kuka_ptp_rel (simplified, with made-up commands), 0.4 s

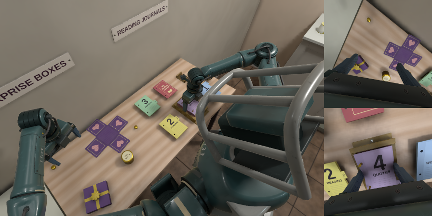R joints 103 47 -110 117 -87 77 -122, 398 -181 45, 0 -1 -100, 17 -98 1, 83. L joints 131 63 -125 89 -73 93 -129, 461 410 185, 1 0 -100, 50 -87 0, 110. Torso joints 299. Base. Camera 33 274 822, 46 -34 -82, -60 -80 -1

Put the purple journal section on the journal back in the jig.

R: PTP_REL {A1 -0.08, A2 0.04, A3 0.01, A4 -0.03, A5 0.00, A6 -0.13, A7 -0.09}
R: GRIP(91.3)
